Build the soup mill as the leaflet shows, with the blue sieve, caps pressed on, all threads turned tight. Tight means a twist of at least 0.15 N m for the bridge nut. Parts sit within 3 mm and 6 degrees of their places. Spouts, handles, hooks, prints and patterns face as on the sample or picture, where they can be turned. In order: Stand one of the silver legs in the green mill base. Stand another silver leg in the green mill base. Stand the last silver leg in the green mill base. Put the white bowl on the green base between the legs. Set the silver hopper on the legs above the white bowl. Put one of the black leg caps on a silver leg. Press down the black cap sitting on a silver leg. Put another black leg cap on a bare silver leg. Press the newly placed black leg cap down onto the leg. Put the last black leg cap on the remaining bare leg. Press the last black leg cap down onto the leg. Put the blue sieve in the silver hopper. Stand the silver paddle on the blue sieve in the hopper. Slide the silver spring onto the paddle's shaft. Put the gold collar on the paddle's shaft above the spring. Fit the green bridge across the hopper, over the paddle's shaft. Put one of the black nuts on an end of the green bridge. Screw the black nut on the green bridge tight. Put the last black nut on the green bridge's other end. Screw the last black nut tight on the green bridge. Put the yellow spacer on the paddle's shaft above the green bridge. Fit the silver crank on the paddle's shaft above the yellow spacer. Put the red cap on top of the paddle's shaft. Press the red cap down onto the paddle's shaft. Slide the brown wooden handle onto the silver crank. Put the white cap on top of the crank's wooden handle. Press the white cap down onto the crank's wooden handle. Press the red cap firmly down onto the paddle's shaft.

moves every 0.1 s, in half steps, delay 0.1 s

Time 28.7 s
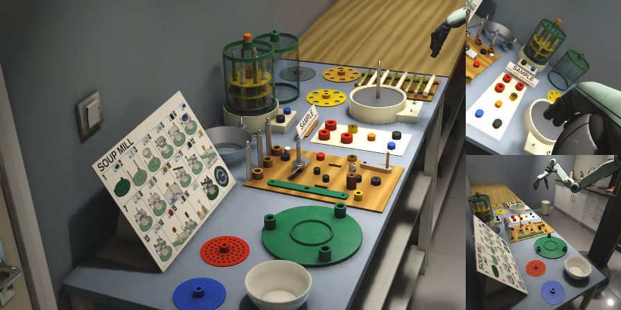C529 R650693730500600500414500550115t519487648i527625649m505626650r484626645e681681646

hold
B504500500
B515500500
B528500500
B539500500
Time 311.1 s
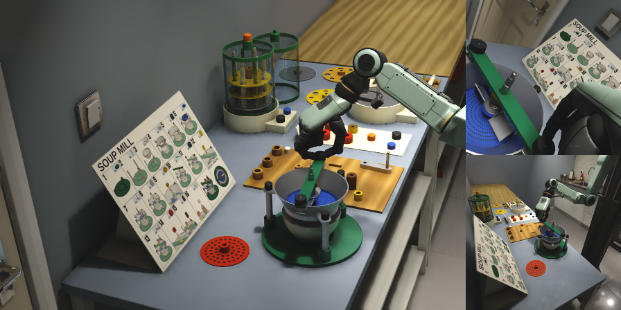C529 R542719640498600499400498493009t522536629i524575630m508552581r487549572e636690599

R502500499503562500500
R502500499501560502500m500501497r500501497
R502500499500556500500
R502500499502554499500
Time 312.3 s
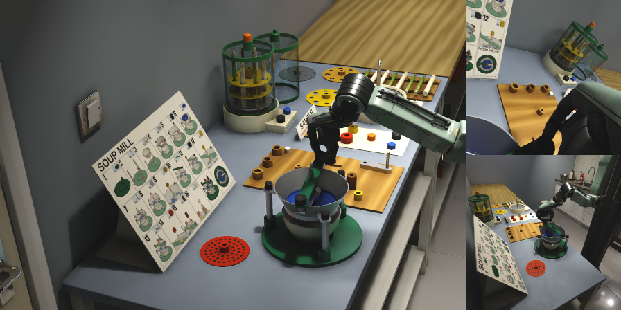C529 R543719640498600502478497598010t522536629i524575630m508554576r487552567e636691591

R500500497500574497500
R499500498499568498500
R499500498499542498500
hold
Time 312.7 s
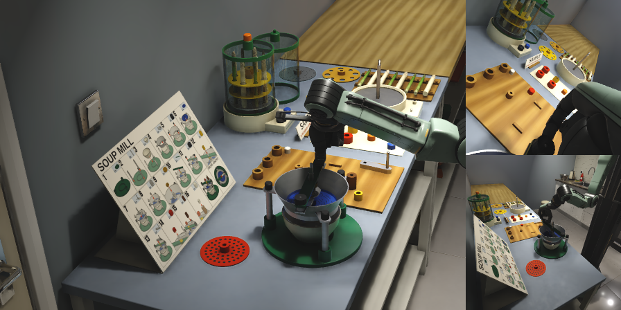C529 R543719639500600503529497596010t522536629i524575630m508554576r487552567e621687592

hold
hold
hold
Rt502509496i501492496
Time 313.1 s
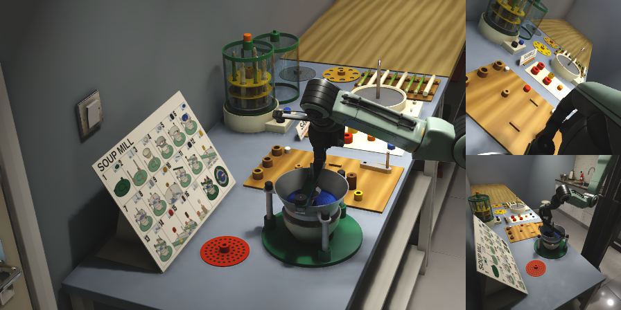C529 R544719639501600503531497595010t522536629i524575630m508554576r487552567e619686592

Rt500503499i500497499
Rt500499500i500500501
R501500502500494500500i500501500
R501500502500468500500t500499500
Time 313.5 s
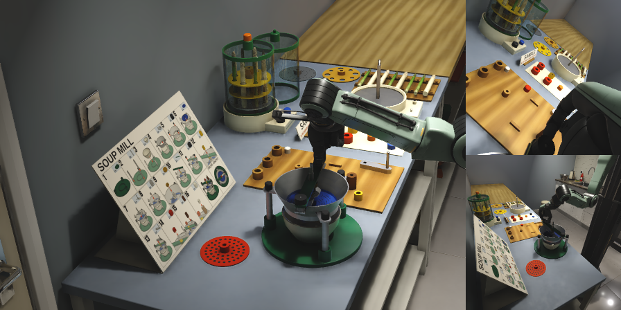C529 R543719639501600503531497595011t522535629i524576631m508554576r487552567e619686592

R500500503498442501500t500499500i500501499
R501500502498430501500t500497500i500502499
R502498503501426502500t500496500i500503500
R500498503501426502500
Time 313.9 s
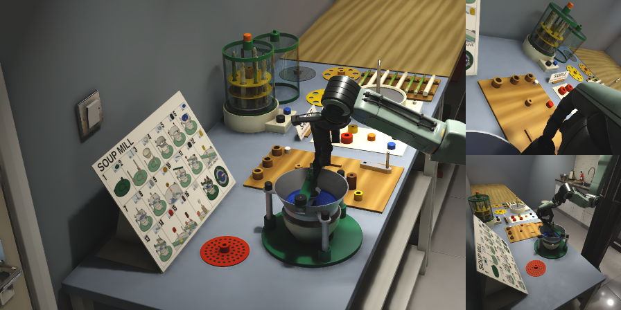C529 R543719640500600502487498599015t522532629i524578630m508554576r487552567e629689591

R498500501501430502500t500500499i500502500m500499504r500498503
R498500501500434503500t500502500m500498508r500497507
R498500501498438501500m500498509r500497508
R498500501498442501500m500499509r500498508
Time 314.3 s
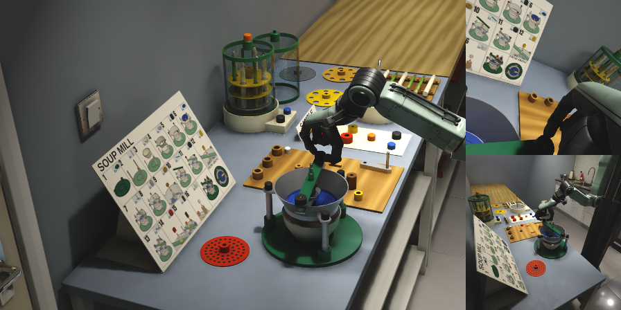C529 R543718640499600502439498579016t522532629i524581630m508553581r487549572e641691590

R498500501500444503500i499500500m500500506r500499506
R498500501501444502500
R498500501500444500500m500501502
R496500501498444501500
